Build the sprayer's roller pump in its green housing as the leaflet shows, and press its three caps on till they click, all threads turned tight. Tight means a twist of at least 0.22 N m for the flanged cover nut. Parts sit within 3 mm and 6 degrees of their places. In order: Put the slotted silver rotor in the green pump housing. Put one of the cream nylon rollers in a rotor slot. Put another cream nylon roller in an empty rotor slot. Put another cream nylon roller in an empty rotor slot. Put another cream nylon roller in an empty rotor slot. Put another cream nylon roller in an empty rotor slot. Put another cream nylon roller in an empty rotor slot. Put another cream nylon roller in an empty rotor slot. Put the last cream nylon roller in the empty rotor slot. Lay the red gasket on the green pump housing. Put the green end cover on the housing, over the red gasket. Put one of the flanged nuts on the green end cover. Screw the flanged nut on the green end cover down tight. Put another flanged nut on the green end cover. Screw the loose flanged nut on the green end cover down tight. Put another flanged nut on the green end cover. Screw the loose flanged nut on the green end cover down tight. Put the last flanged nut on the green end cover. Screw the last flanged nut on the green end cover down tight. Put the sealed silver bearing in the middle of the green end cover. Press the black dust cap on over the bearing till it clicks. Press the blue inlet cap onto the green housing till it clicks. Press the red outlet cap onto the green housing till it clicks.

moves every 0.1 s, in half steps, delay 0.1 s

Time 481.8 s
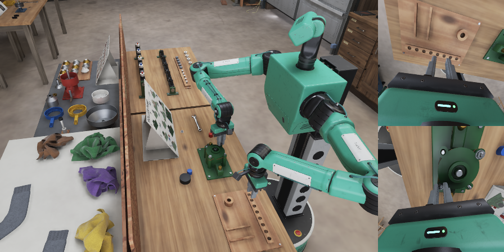C539 R545751524501600500403501476012e519693613 L567736432500600501473499596024e640663377

R503498503500604500500
R503498503500604500500
R503498503500604500500e507524502
R503498503500604500500
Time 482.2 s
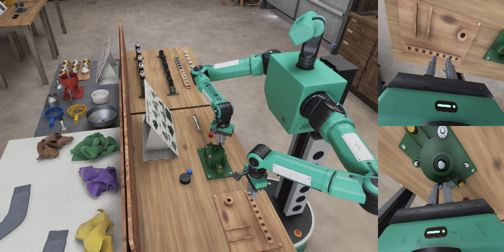C539 R545751524501600501415500553012e520699613 L567736432500600501473499596024e640663377

R503498503500604500500
R503498503500604500500
R501498504500604500500e508524501
R501498504500604500500
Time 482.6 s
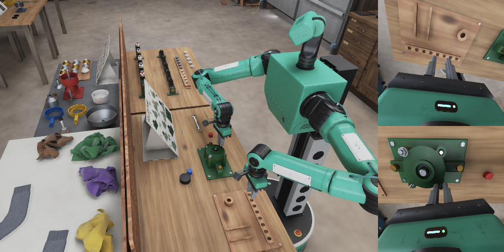C539 R545751524501600500480500598012e522705613 L567736432500600501473499596024e640663377

R501498504500604500500
R501498504500606500500
R501498504500598500500
R501498504500560500500e506514498
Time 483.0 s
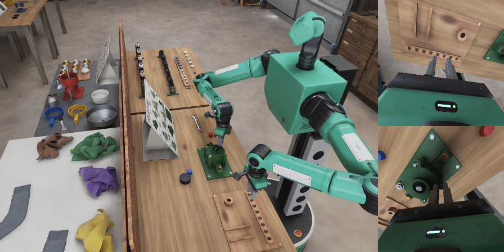C539 R545751524501600500563499577012e526713613 L567736432500600501473499596024e640663377

hold
hold
hold
R501498504500500500510
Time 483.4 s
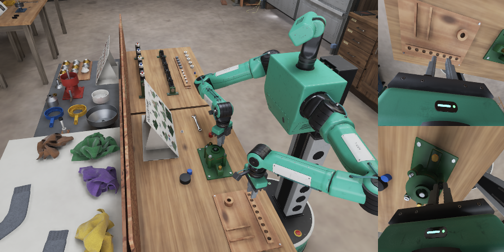C539 R545751524501600500570499572012e526713613 L567736432500600501473499596024e640663377

R501498504500500500508
hold
hold
R501500502500474500500
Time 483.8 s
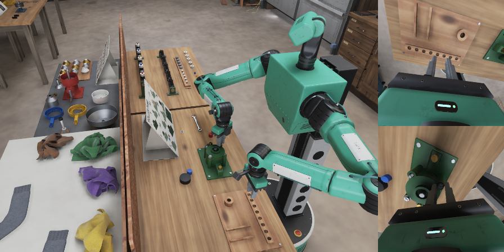C539 R545751524501600500570499571020e526713613 L567736432500600501473499596024e640663377

R501500502500432500500
R501498502500404500500
R501498502500396500500e484462500
R501498502500396500500
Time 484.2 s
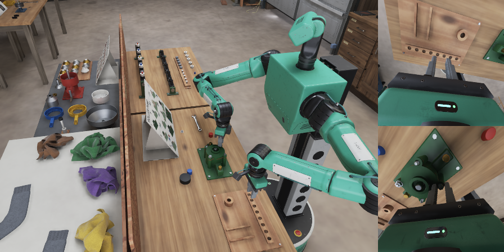C539 R545751524501600500513499599020e523707613 L567736432500600501473499596024e640663377

R501498502500396500500
R501498502498396501500
R503498503500396500500
R503498503500396500500
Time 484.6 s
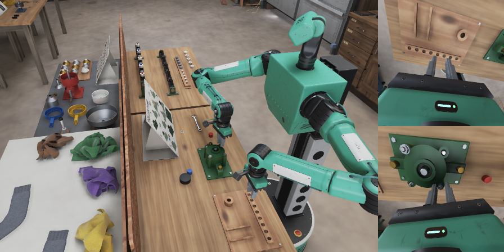C539 R545751524500600500437500578020e521701613 L567736432500600501473499596024e640663377

R501498502499396498500e492470499
R501498502499396498500
R501498502500396500500
R503498503500396500500
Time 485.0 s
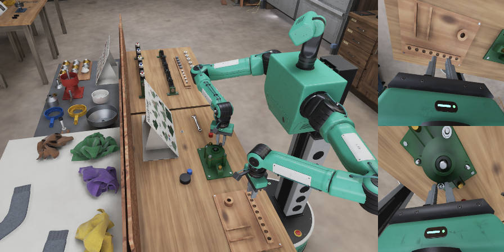C539 R545751524501600500400501509020e519695613 L567736432500600501473499596024e640663377

R501498502500396500500
R501498502498396501500e493472495
R503498503498396501500
R503498503500396500500
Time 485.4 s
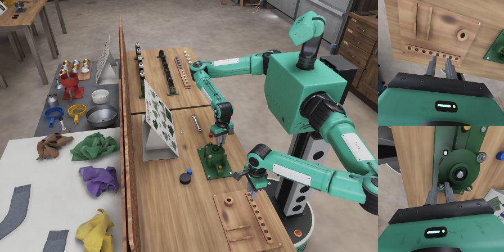C539 R545751524501600500424501434020e518689613 L567736432500600501473499596024e640663377

R501498502500396500500
R501498502500396500500
R501498502500396500500
R501498502500396500500e495472494
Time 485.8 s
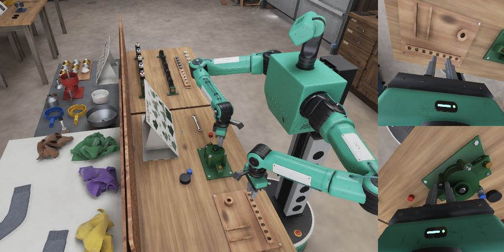C539 R545751524501600501495501400020e517685611 L567736432500600501473499596024e640663377

R503500503500396500500
R501498502498396501500
R501498502497396500500
R500498503500396500500
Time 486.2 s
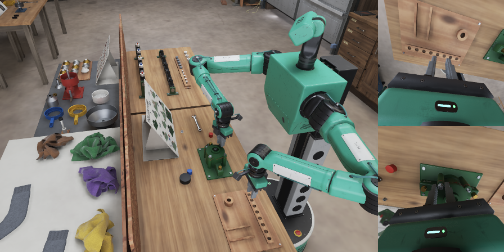C539 R546751524501600500568500427020e516680611 L567736432500600501473499596024e640663377

R501498504500396500500
R503498503500420500500
R501498502500462500500
hold
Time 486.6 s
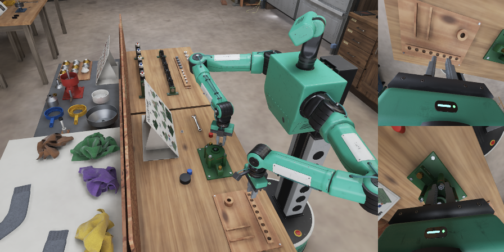C539 R545751524501600500597500476020e516677610 L567736432500600501473499596024e640663377

hold
R503500503500500500480
hold
R501498502
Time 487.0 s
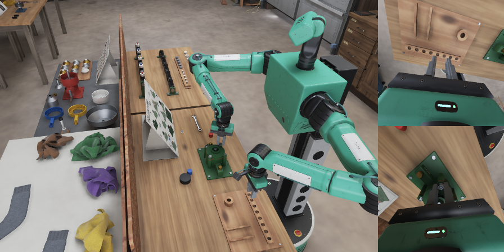C539 R545751524501600501597499476012e516677610 L567736432500600501473499596024e640663377

hold
R501498502500508500500
R501498502498546501500
R501498502498584501500e501510504
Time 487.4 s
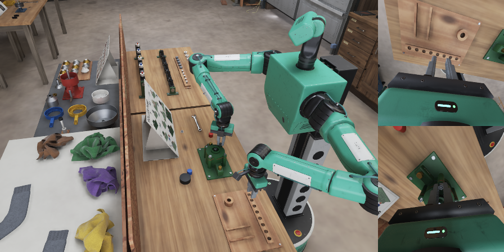C539 R545751524501600501592500461012e516678610 L567736432500600501473499596024e640663377

R501498502500600500500
R501498502500604500500
R501498502498606501500
R501498502498604501500
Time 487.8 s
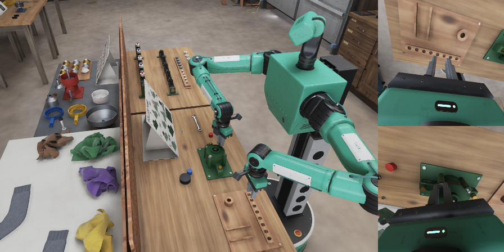C539 R545751524501600500537500407012e516682611 L567736432500600501473499596024e640663377

R501498502500604500500e502518506
R501498502500604500500
R501498502500604500500
R501498502500604500500
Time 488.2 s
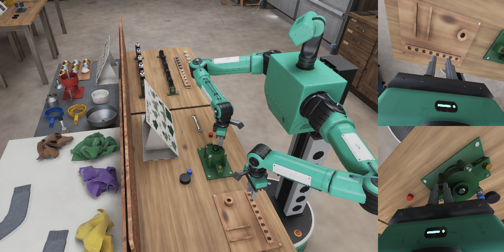C539 R545751524501600500459501409012e517687612 L567736432500600501473499596024e640663377

R503498503500604500500e504518502
R503498503500604500500
R503498503500604500500
R503498503500604500500
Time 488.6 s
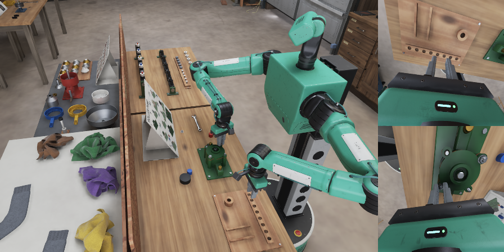C539 R545751524501600500403501476012e518692613 L567736432500600501473499596024e640663377

R503498503500604500500
R503498503500604500500e506520501
R503498503500604500500
R503498503500604500500
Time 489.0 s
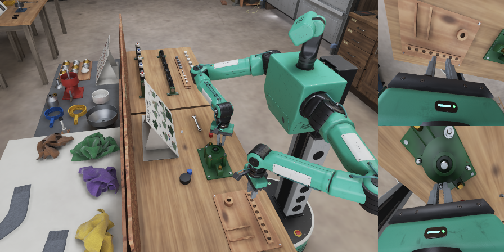C539 R545751524501600500410501544012e520697613 L567736432500600501473499596024e640663377

R503498503500604500500
R503498503500604500500e507524502
R503498503500604500500
R503498503500604500500
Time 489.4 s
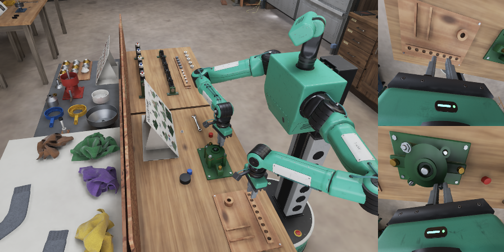C539 R545751524501600500470500595012e522703613 L567736432500600501473499596024e640663377

R503498503500604500500
R501498504500604500500
R501498504500604500500e512528498
R501498504500598500500
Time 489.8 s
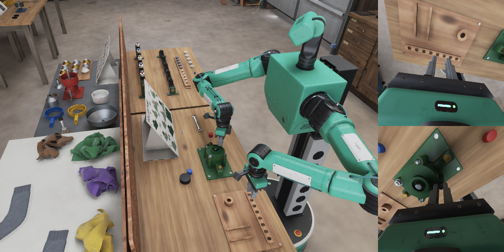C539 R545751524501600500556499583012e524710613 L567736432500600501473499596024e640663377

R501498504500560500500
R501498504500520500500
hold
hold
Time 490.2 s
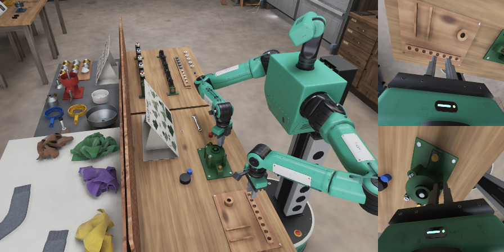C539 R545751524501600500570499572012e526713613 L567736432500600501473499596024e640663377

R501498504500498500510
R501498504500498500508
hold
hold
R501498502500476500500
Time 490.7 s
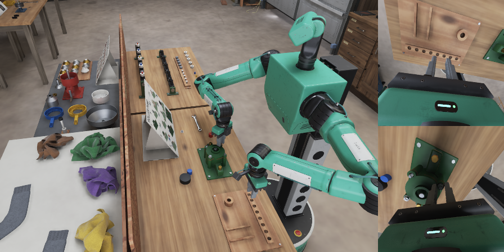C539 R545751524501600500569499572020e526713613 L567736432500600501473499596024e640663377

R503498500500434500500
R501500502500404500500e486466501
R501500502500396500500
R501498502500396500500
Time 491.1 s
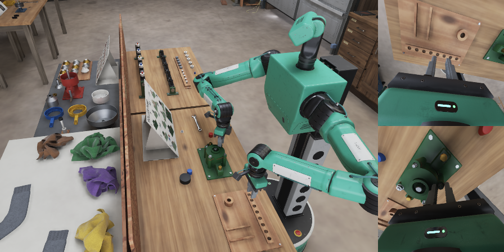C539 R545751524501600501522499597020e523707613 L567736432500600501473499596024e640663377

R503498503499396498500
R503498503499396498500
R501498502500396500500e487464497
R501498502500396500500
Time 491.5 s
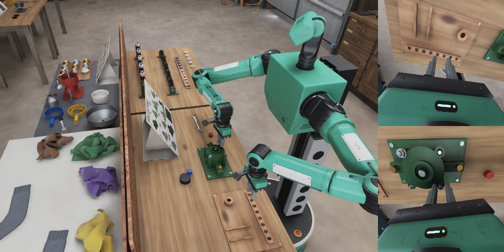C539 R546751524501600500445500584020e521700613 L567736432500600501473499596024e640663377

R501498502500396500500
R501498502500396500500
R501498502500396500500
R503498503500396500500
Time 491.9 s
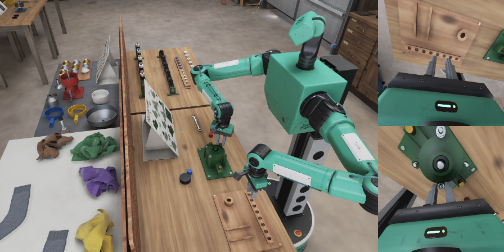C539 R545751524501600501402501519020e519694613 L567736432500600501473499596024e640663377

R501498502499396498500
R501498502500396500500e493474498
R501498502498396501500
R503498503500394500500
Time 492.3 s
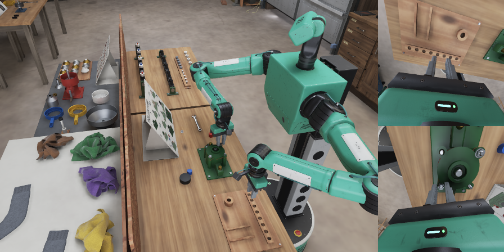C539 R545751524501600500418501442020e518689612 L567736432500600501473499596024e640663377

R503498503500396500500
R501498502500396500500e495476497
R501498502500396500500
R501498502500396500500
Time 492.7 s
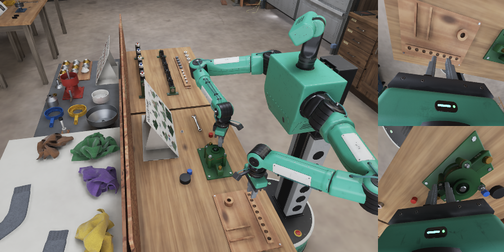C539 R545751524501600501485501401020e517684611 L567736432500600501473499596024e640663377

R503498503499396498500
R501498504499396498500e497476500
R500500503498396501500
R501498502498396501500
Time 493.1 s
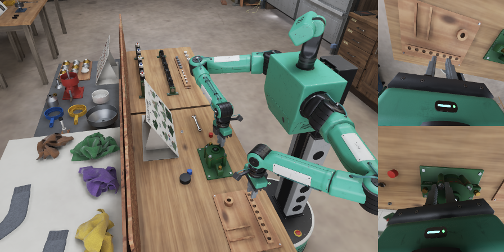C539 R545751524501600501561500421020e516679611 L567736432500600501473499596024e640663377

R501498502500396500500
R501498502500420500500
R501498502500462500500
hold
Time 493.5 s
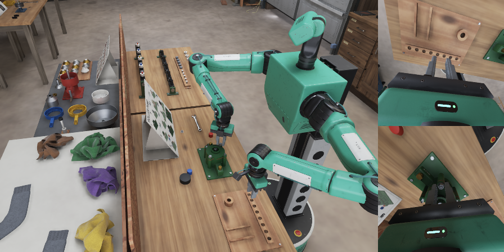C539 R545751524501600501597500475020e516677610 L567736432500600501473499596024e640663377

hold
R503500503500500500480
hold
hold
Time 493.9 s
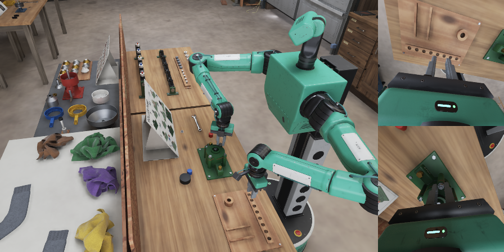C539 R545751524501600501597500476012e516677610 L567736432500600501473499596024e640663377

hold
R503498503499508498500
R503498503499546498500
R503500503500584500500e501512502
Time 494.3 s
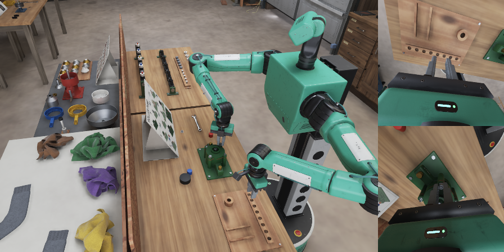C539 R545751524501600500592499462012e516678610 L567736432500600501473499596024e640663377

R503500503500600500500
R503500503500604500500
R503500503500604500500
R503500503500604500500e503518500
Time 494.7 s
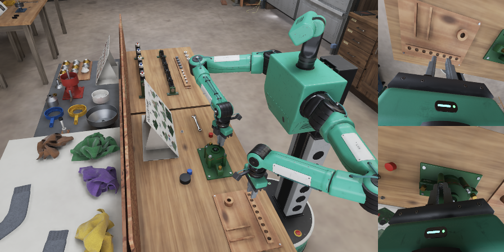C539 R545751524501600500529500404012e516682611 L567736432500600501473499596024e640663377

R503500503500604500500
R503500503500604500500
R503500503500606500500
R503500503500604500500e504522502
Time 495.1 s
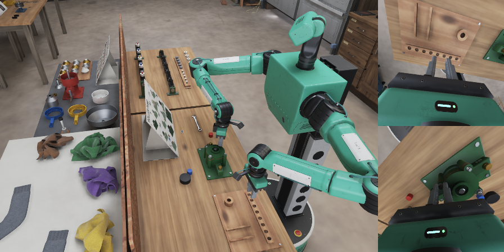C539 R545751524500600500459500409012e517687612 L567736432500600501473499596024e640663377

R503500503500604500500
R503500503500604500500
R501500502499604498500e506522501
R501500502499604498500
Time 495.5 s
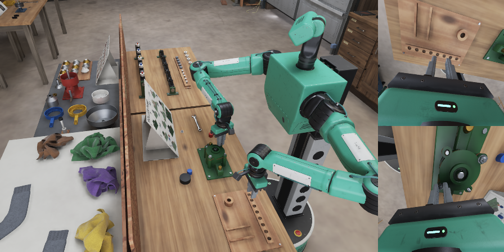C539 R545751524501600500403501475012e518691613 L567736432500600501473499596024e640663377

R501500502500604500500
R501500502500604500500
R501500502500604500500
R501500502500606500500e507524502
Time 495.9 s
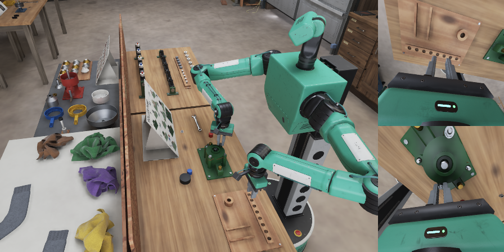C539 R545751524501600500410500544012e520697613 L567736432500600501473499596024e640663377

R501500502500604500500
R501500502500604500500
R501500502500604500500
R500500503500604500500e510526502
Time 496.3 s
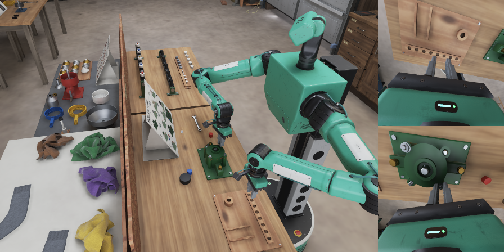C539 R546751524501600501470500595012e522704613 L567736432500600501473499596024e640663377

R501500504500604500500
R501500504500604500500
R501500504500604500500
R501500504500598500500e512528498
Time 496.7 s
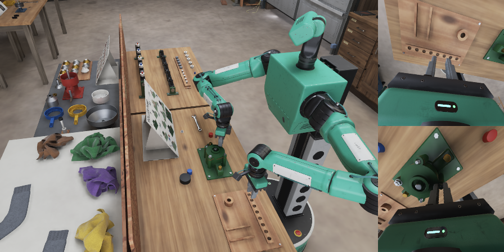C539 R546751524501600500548499588012e525710613 L567736432500600501473499596024e640663377

R501500504500560500500
hold
R501500504500502500500
hold
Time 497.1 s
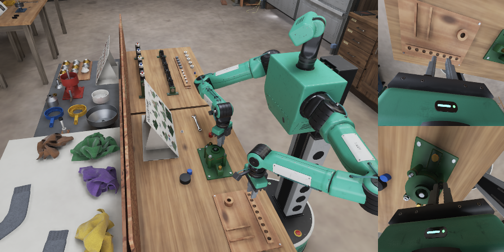C539 R546751524501600500569499572012e525712613 L567736432500600501473499596024e640663377

R501500504500500500510
R501500504500500500508
hold
R501498502
R501498502500492500500
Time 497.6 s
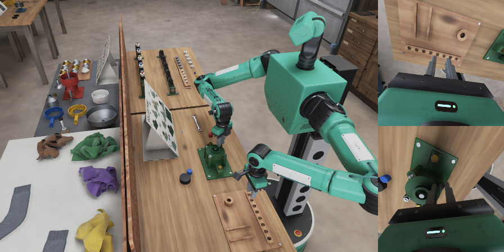C539 R545752524501600500570499572020e525712613 L567736432500600501473499596024e640663377

R501498502500454500500
R501498502498414501500
R501498502498398501500
R503498503500396500500e486464499
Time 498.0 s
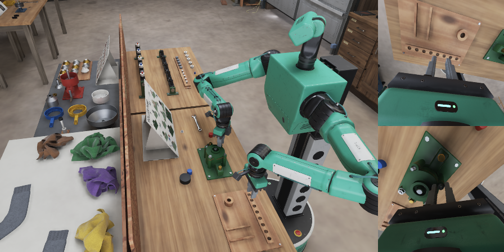C539 R545751524501600500532500595020e524708614 L567736432500600501473499596024e640663377

R503498503500396500500
R501498502500396500500
R501498502500396500500
R501498502500396500500
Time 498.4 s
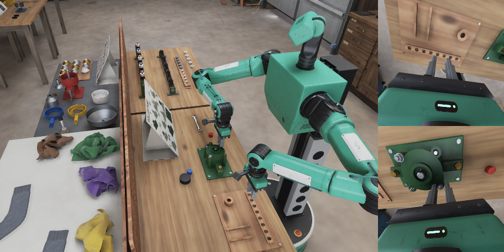C539 R545751524501600500454500589020e521701613 L567736432500600501473499596024e640663377

R503498503500396500500e490468498
R501498502500396500500
R501498502500396500500
R501498502500396500500
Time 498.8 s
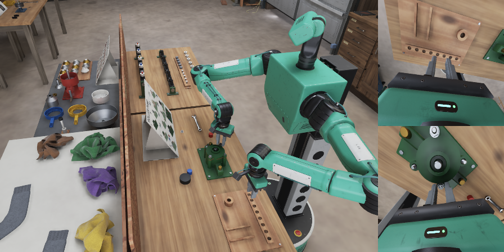C539 R545751524500600500404500528020e519695613 L567736432500600501473499596024e640663377

R501498502499396498500
R503498503500396500500
R503498503500396500500e493472495
R501498502500396500500
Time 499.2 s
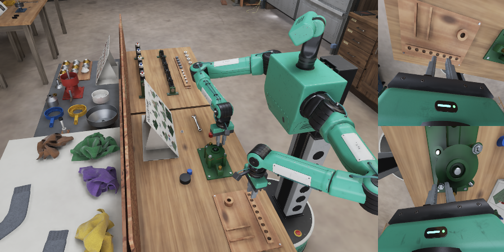C539 R546751524501600500413501450020e518689612 L567736432500600501473499596024e640663377

R501498502500396500500
R501500502500396500500
R501498502498396501500
R501498502497396500500e496474498
